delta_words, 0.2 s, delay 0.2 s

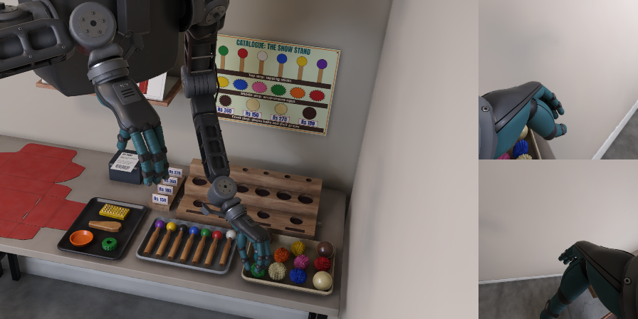R -132 503 791, 0 100 0, 68 0 -73, 96, tips 15 -12 123, 21 106 124, 4 106 125, -13 107 122. L 107 1032 1113, 10 89 -44, -81 33 49, 18, tips 15 -30 125, 24 -63 125, 7 -63 125, -10 -40 66. Base. Camera 1170, 4 53 85, 100 -7 0

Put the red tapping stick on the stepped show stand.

R right 0 L left 68 down 56 away 160 tipaway 20 ccw 18 tipleft 6 open 1t500500500i500500501m500500500r500500500 B500500500
